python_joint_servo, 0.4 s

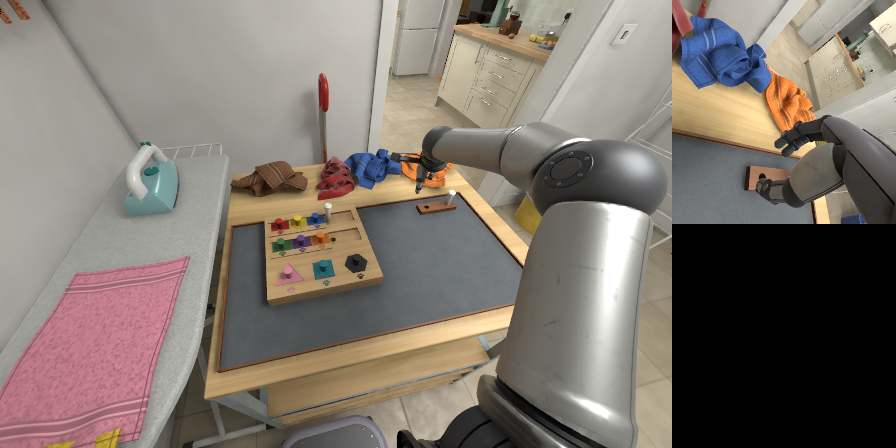R joints 135 32 9 72 -65 -37 55, 623 -370 971, 1 1 -100, 82 -57 0, 38, tips 12 14 104, 20 64 105, 5 64 105, -8 34 55. Torso joints 728. Base. Head -12 47. Camera 129 -19 1401, 67 -15 -73, -21 -98 0
arm.servo_j([2.355, 0.555, 0.165, 1.264, -1.131, -0.643, 0.959])
arm.gripper.move(0.038)
arm.move_thumb(0.012, 0.014, 0.104)
arm.move_index(0.020, 0.064, 0.105)
arm.move_middle(0.005, 0.064, 0.105)
arm.move_ring(-0.008, 0.034, 0.055)
torso.move(0.728)
base.move(0.000, 0.000, 0.000)
head.move(-0.216, 0.816)

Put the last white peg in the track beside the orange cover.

arm.servo_j([2.141, 0.739, 0.316, 0.882, -1.004, -0.696, 0.528])
arm.move_index(0.020, 0.065, 0.105)
